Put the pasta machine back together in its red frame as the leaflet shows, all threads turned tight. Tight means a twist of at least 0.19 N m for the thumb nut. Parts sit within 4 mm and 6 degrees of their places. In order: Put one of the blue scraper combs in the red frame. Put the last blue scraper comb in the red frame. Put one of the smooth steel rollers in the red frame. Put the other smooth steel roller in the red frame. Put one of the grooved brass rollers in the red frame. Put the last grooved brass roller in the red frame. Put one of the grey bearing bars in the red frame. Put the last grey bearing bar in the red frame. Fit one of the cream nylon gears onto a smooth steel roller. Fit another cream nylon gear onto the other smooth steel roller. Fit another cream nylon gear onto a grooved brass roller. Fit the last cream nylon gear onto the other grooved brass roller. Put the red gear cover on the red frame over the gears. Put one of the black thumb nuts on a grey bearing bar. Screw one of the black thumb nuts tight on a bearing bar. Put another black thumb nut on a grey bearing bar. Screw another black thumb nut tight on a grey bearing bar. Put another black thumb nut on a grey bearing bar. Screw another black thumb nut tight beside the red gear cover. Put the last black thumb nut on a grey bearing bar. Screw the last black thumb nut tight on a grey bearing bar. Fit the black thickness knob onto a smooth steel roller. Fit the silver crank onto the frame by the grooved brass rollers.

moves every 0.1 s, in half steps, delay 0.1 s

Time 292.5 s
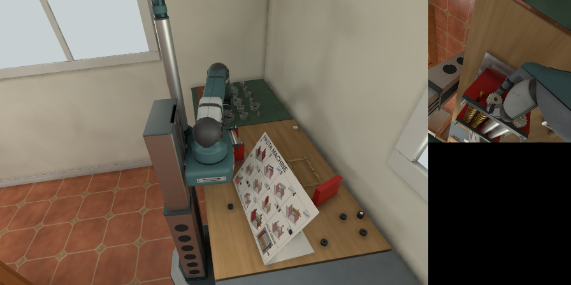C539 R496694522486501401497600501011t516528624i516564625m507545563e497605508

R502500490
R501500497500500500500
hold
hold
Rt501514496i502487496
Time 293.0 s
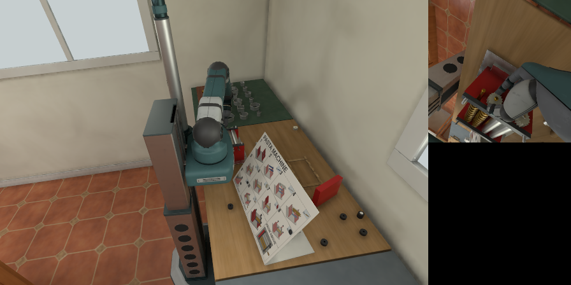C539 R496694520486501401497600501011t516528624i516564625m507545563e498603507

Rt500505499i500495499
Rt500499500i500501500
Rt500497500i500503500
Rt500496500i500504500
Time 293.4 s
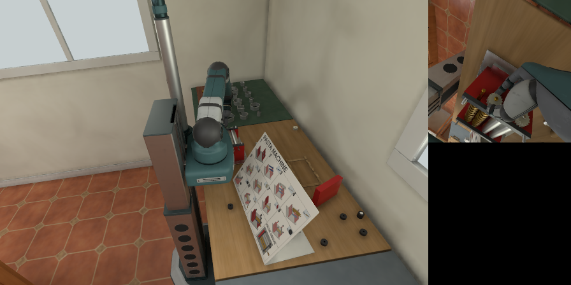C539 R496694520486501401497600501013t516527624i516565625m507545563e498603507

hold
Rm500500501
Ri500501500m500499505
R501498502i500501500m500499506
R498500519500498500500i500502500m500500506
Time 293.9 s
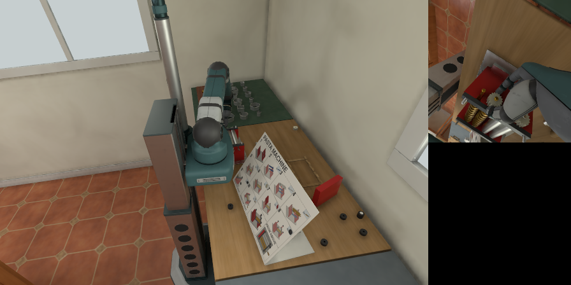C539 R496694520486501401497600501018t516524624i516569625m507545564e498603507

R497500539m500500506
R509500556507498501500i499501500m500500505
R529500560516502501500m500499504
R553500550527506500500
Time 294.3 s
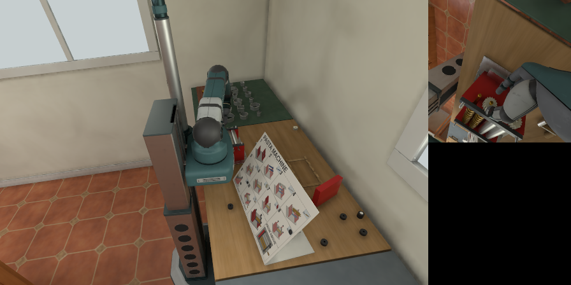C539 R497694528487503401497600503019t516523624i516571625m507544572e497608509

R568500540533508500500
R575498535537508498500
R575500535539506497500
R575500535538506495500
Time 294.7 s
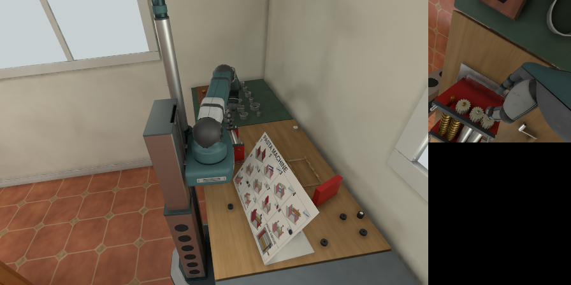C539 R509695537482524405497597525019t516523624i515571625m507543574e505606507

R574500533537506493500
R579500531538506491500
R583500525537506489500
R586502517537506489500
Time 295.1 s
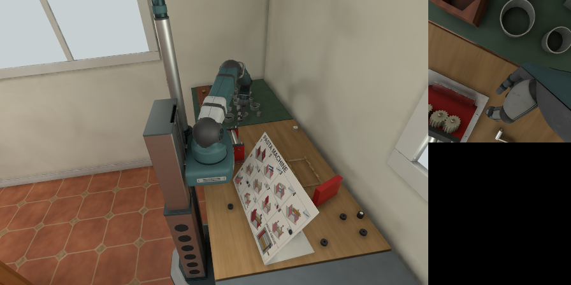C539 R526696545480550416503587550019t516523624i515571625m507543574e512600502

R588500513536506487500
R591502510535506485500
R593502509534504484500
R593502509533504482500
